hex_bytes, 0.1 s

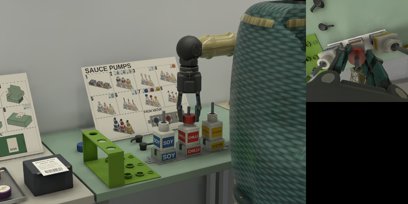R 118 518 1668, 0 100 1, 100 0 -4, 42. Camera 660, 0 27 96, 100 1 0

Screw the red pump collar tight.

7FB7F78017FB7FEA76A7A
